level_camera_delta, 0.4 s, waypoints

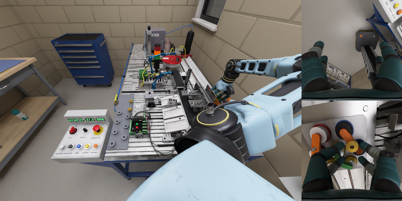R 429 461 471, 0 100 -1, -99 0 10, 30, tips 19 -23 131, 19 24 131, -19 23 131, -19 -23 131. L -445 266 -68, 0 100 0, 70 0 72, 112, tips 19 66 131, 19 -66 131, -19 -66 131, -19 66 131. Base. Head -46 46. Camera 570, 0 72 70, 100 0 0

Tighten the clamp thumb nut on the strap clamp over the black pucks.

R483499493500390501500t500500500i500501500m500500500r500500500 L500500500 B500500500
